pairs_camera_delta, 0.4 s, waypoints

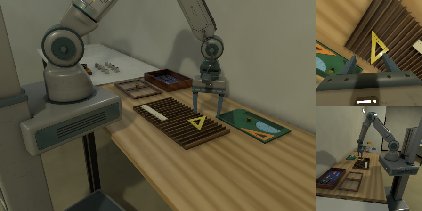R 176 16 874, 0 91 41, -97 -10 23, 73. Base. Camera 437, 0 -91 -41

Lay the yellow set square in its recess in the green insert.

position x=-38 y=+9 z=+9 rotation rx=-0.3 ry=+4.9 rz=+2.8 | base forward=+0 left=+0 turn_left=+0.0
